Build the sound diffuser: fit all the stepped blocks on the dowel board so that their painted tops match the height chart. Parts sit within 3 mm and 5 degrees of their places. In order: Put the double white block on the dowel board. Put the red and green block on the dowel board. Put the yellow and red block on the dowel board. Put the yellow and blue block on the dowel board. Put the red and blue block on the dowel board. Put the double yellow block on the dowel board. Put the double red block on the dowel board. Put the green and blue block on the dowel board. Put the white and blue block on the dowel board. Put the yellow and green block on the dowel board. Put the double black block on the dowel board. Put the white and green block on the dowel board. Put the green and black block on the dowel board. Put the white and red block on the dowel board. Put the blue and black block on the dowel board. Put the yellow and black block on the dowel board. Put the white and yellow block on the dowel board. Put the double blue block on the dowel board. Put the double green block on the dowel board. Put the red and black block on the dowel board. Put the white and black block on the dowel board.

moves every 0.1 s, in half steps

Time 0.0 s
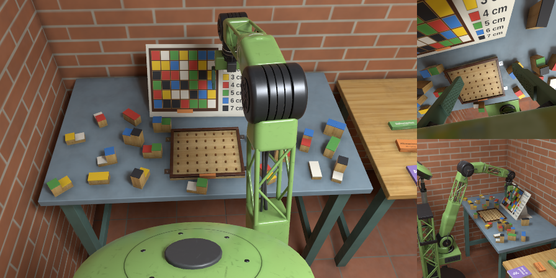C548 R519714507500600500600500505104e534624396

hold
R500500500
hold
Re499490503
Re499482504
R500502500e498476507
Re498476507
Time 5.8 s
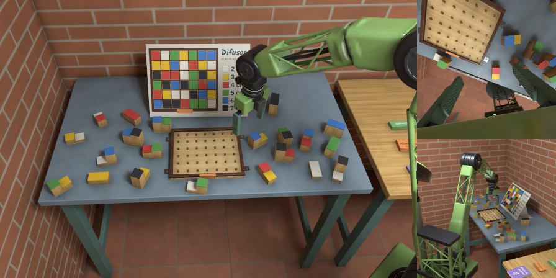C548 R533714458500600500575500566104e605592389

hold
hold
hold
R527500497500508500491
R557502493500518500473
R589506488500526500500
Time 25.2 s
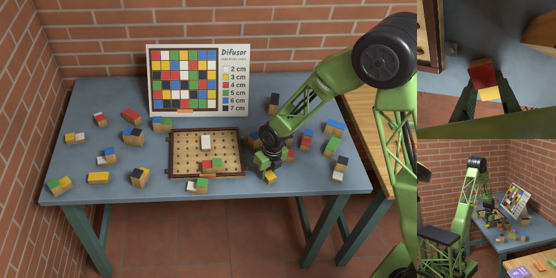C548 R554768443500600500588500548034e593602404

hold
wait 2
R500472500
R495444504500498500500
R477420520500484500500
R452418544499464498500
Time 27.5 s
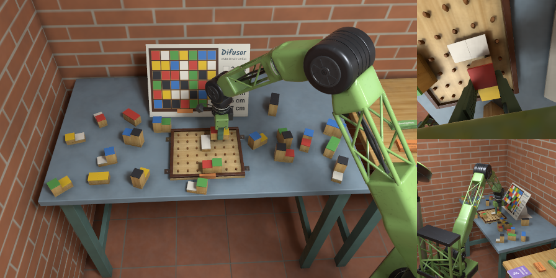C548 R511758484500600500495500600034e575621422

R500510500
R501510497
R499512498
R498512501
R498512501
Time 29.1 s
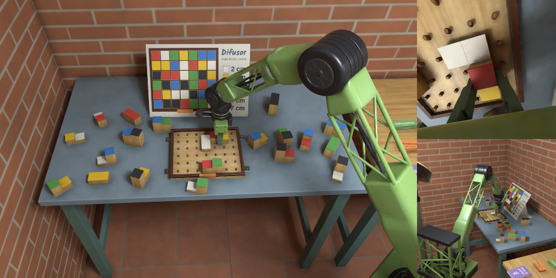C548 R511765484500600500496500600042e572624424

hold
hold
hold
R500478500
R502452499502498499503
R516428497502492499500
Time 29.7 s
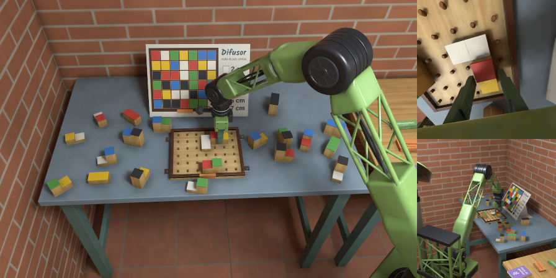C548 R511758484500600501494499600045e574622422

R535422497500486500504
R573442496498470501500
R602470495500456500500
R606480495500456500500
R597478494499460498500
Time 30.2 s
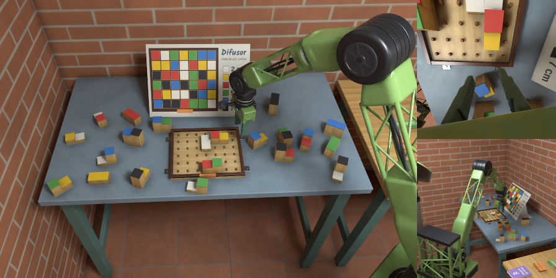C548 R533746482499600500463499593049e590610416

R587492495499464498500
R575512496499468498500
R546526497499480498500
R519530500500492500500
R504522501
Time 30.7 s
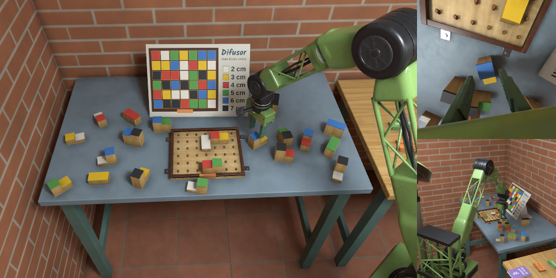C548 R546751481500600500446500584049e598606416

hold
R499500498
hold
R500504500
R500520500
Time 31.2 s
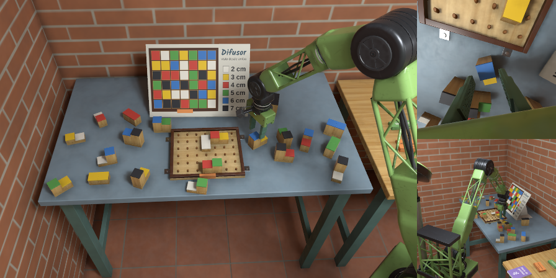C548 R547752481500600500446500584049e597607417

R497540499
R497544499
R500536500
R501520502500502500500
hold
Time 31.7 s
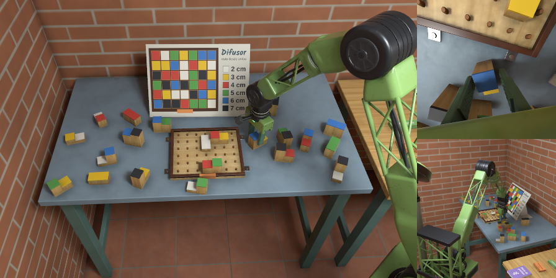C548 R546760481500600500447500585049e594610421

hold
R500500500500500500460
R500500500500500500460
R499500498500500500460
R500500500500500500464
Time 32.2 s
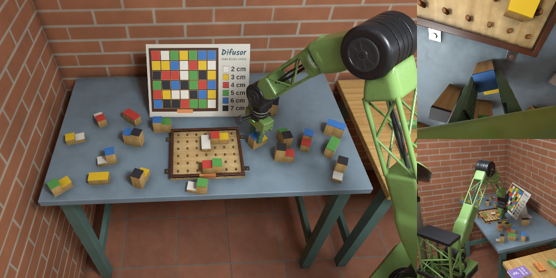C548 R546760481500600500447500585034e594610421

hold
R500500500
hold
hold
hold
R500476500
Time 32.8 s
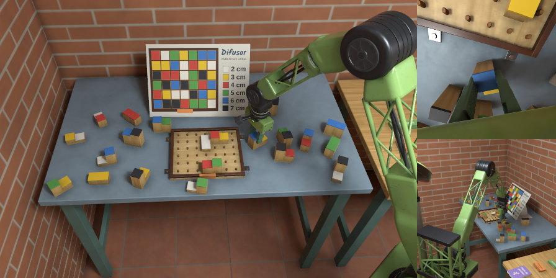C548 R546760481500600500447500585034e594610421

R500446500
R500408500
R497394499500504500500
R490414491500530500500
R480452484500560500500
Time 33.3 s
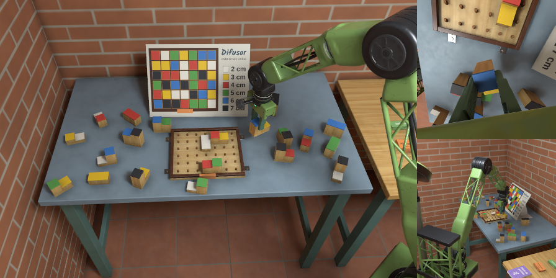C548 R546741481500600500450499587034e601602411

R473482482499574498500
R472492480500576500500
R472508480500574500500
R474520479500574500500
R475530481500576500500
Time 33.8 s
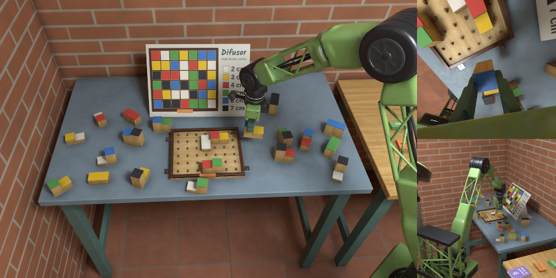C548 R538739475501600500522500598034e597602408

R474530479500576500500
R475528481501576502500
R473526482501576502500
R474522479498574501500
R474518479498576501500
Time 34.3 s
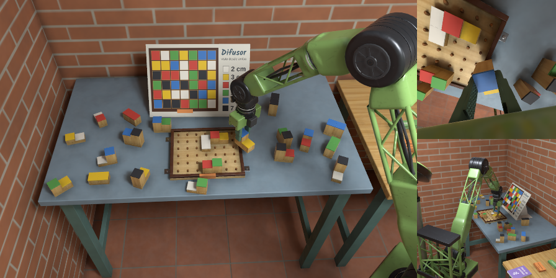C548 R531746470500600500580500560034e591605408

R474510479500576500500
R475510481500568500500
R478516484500558500500
R489524491500538500500
R496528495501516502500
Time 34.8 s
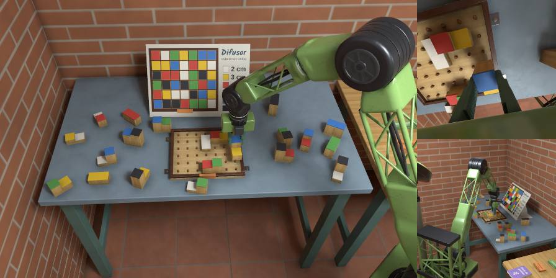C548 R525750466500600500600500507034e586608408

R499522498500504500500
R500508500500502500500
hold
hold
hold
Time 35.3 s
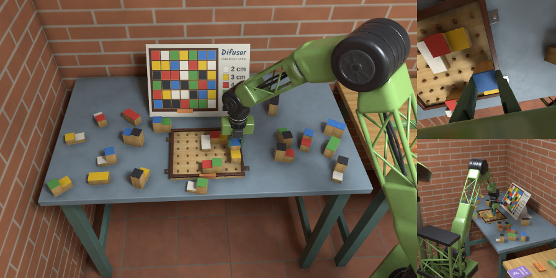C548 R525753466500600500600500505034e585609409

R500504500
R500508500
R500512500
R500510500
R500510500
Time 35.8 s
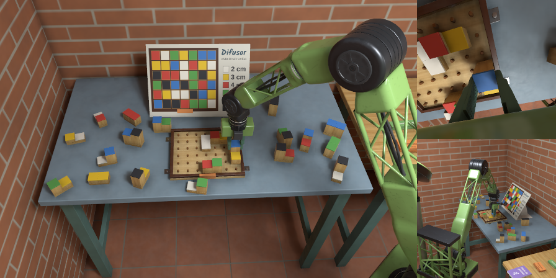C548 R525756466500600500600500505034e584609410

R500510500
R500510500
R500508500
hold
hold
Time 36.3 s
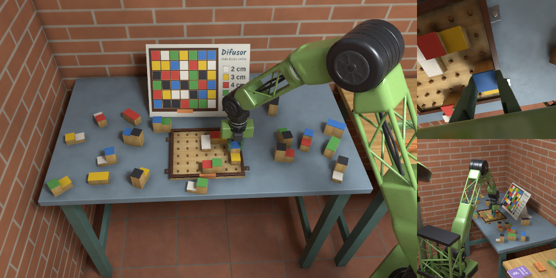C548 R525757466500600500600500505034e583610411

R500502500500500500510
R500502500500500500509
hold
hold
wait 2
R500476500
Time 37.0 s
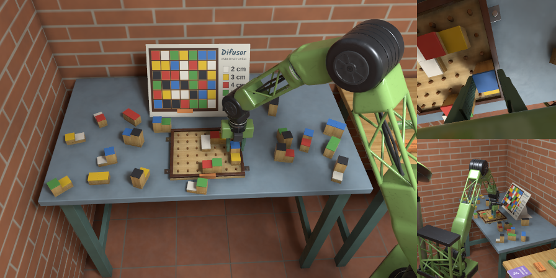C548 R525757465500600500600500505043e583610411

R507452502
R537440509500506500500
R569448516500512500504
R600466525500516500500
R617486526499518498504
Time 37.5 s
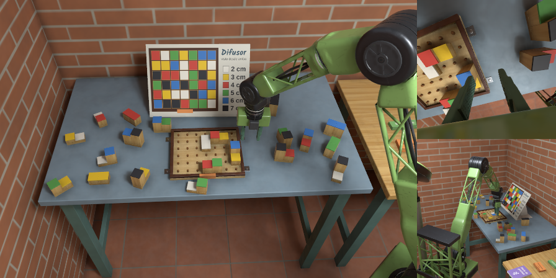C548 R542745469500600500600500496048e596602407

R624498529499520498500
R624498529500520500500
R626496529500520500500
R624500529499520498500
R624500527501520497500
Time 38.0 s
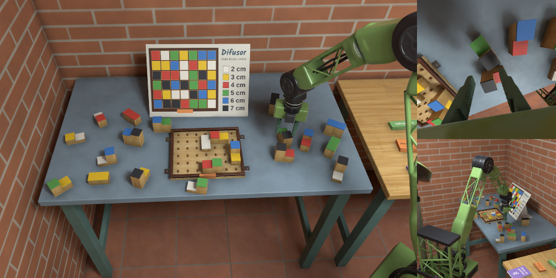C548 R575745477500600500597500477049e614597409

R619502527501520497500
R603508524500516500500
R583518520500512500500
R551528512499508498500
R522530507
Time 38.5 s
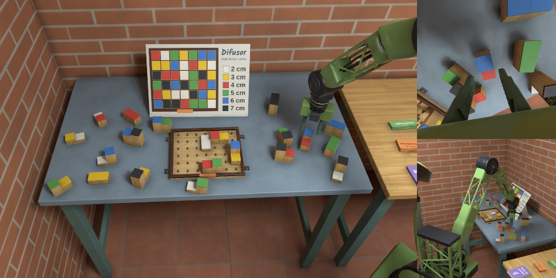C548 R597749481500600500594500466049e626596413

R503522503
hold
hold
hold
R499520498
R497540499502502499500
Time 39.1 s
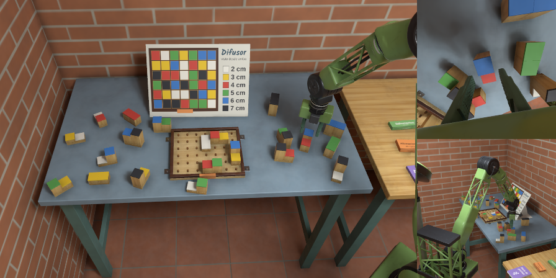C548 R597752481500600500594500466049e625598416

R498552501
R500550500
R500544500
R500534500
R500518500
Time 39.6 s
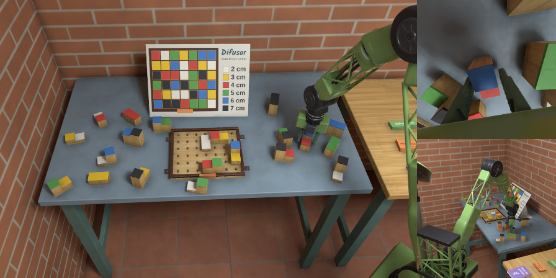C548 R597765481501600500594500465049e621603425

hold
hold
R500498500500500500460
R500500500500500500460
R500500500500500500460
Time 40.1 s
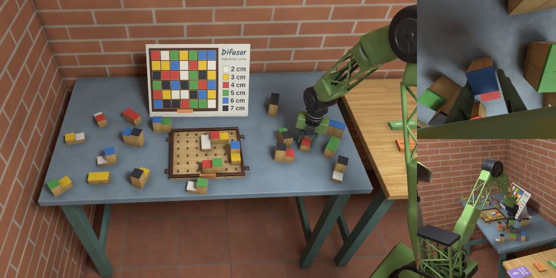C548 R597765481501600500594500465036e621604425

R500500500500500500463
hold
hold
R500474500
R500444500
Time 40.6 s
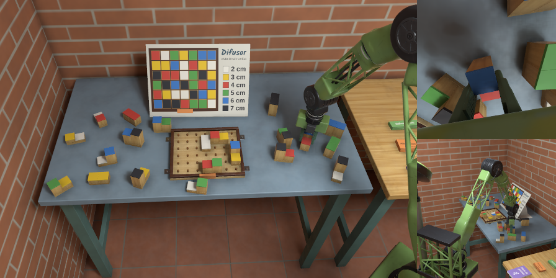C548 R597762481501600500594500465034e621603424

R499408498
R493394498498494501500
R460414488498466501500
R423452480500438500500
R400482475500422500500
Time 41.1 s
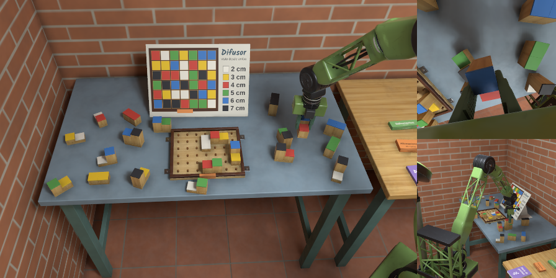C548 R586742479500600501600500496034e624594408

R398492474500416500500
R396500474498416501500
R396504474498416501500
R398502474500416500500
R397502472500416500500
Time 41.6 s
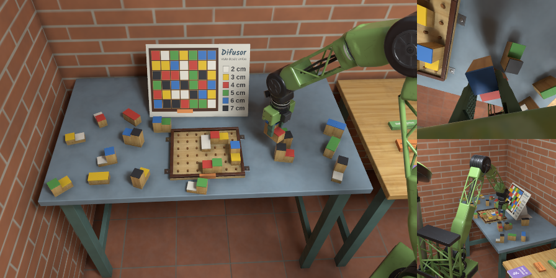C548 R558742472501600500573499568034e609597406

R398504474501418502500
R398504474499418503500
R398502474498416501500
R398502474500416500500
R398502474501416502500
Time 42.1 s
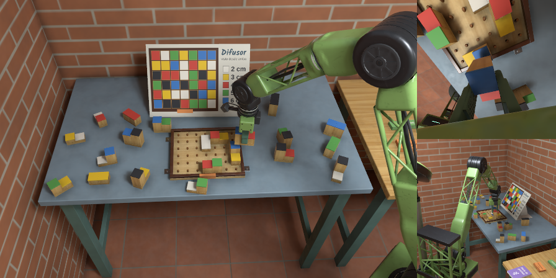C548 R530742465501600500504500600034e594602404

R398502474501416502500
R398504474500416500500
R397502472500418500500
R398502474498418501500
R398502474499416503500
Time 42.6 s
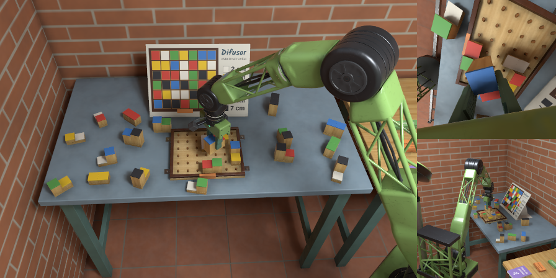C548 R503743458501600500432501574034e577609402

R398504474501416502500
R398504474501416502500
R398512474500418500500
R405522476500422500500
R426542481501440502500
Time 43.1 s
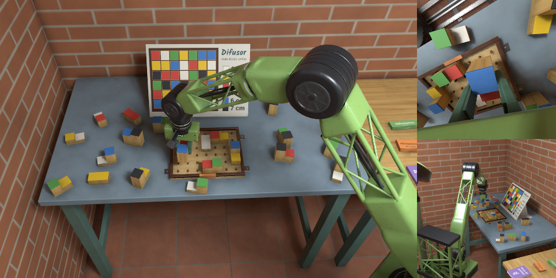C548 R478746452501600500401501514034e560620401

R454560488501460502500
R479560494
R493544498500494500500
R502522499
hold
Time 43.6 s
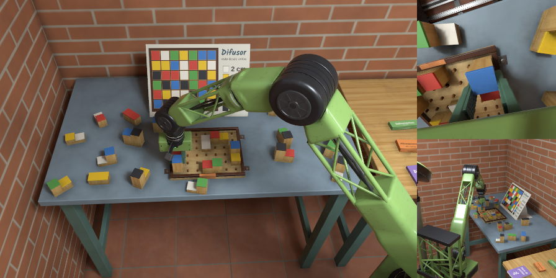C548 R472758451500600500400500495034e552627402

hold
hold
R500502500
R500504500498500501500
R500508500496500501500
R500510500
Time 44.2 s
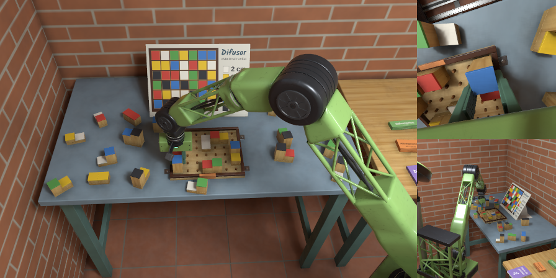C548 R472759451500600499400500495034e552628403

R500512500
R500512500
R500510500
R500510500
R500508500
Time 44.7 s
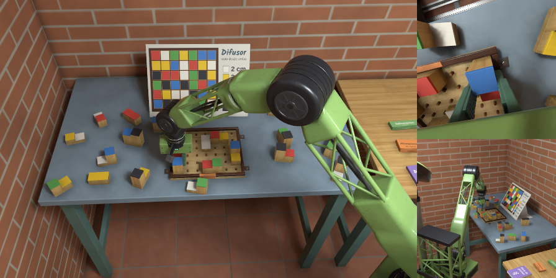C548 R472762450500600499400500495034e551629404

R500506500
hold
hold
R500502500498500501510
R500502500498500501508
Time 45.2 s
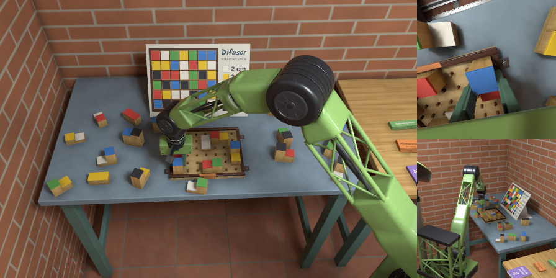C548 R472762450500600499400500495035e551629404

hold
hold
hold
hold
R500476500502500499500
R499450503504502499500
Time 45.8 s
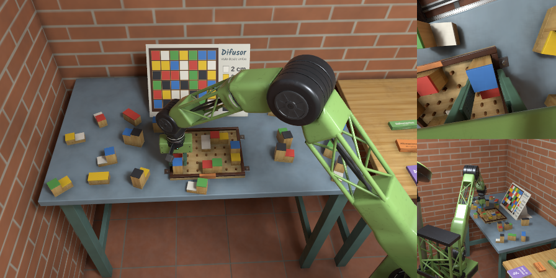C548 R472759451500600499400500495042e552628403

R500426506502514499500
R502422512500528500503
R501442523500552500500
R502472531500572500505
R501498540500580500500
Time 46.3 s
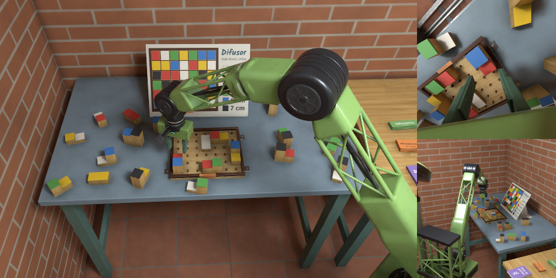C548 R472746456500600500408500538048e557623403

R502504537500582500500
R502512537500582500500
R502516537500582500500
R502514537500582500500
R502510535500580500503
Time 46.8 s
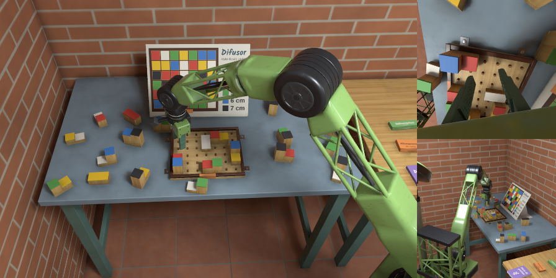C548 R473748466500600500460500592048e556628409

R501504534500572500500
R502500531500564500500
R502500525500552500500
R501500516500538500500
R501500508500520500500
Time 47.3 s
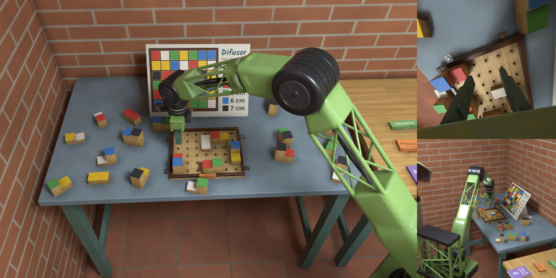C548 R474749473500600500508500600051e556630413

hold
R500500500
R499502498500500500500
hold
B501501500
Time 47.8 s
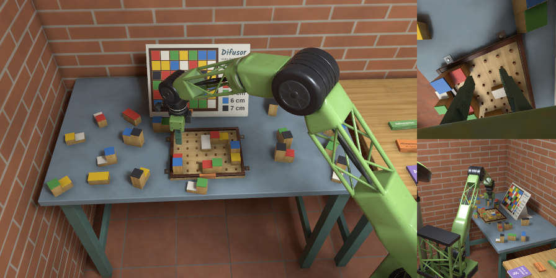C548 R474749473500600500509500600051e556630413

B505506503
R498500501 B513515509
B522527515
B529536520
R499500498 B536542524
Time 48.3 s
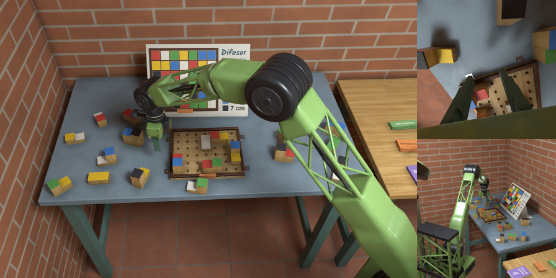C548 R455749464500600500505500600051e540630408

B540545526
B541546526
B539543525
B536536523
B530528519
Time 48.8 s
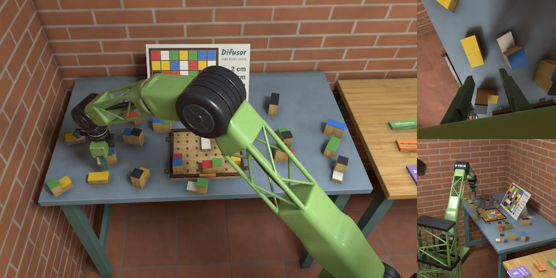C548 R408749442500600500495500600051e501630396

B521520513
B510511506
hold
hold
hold
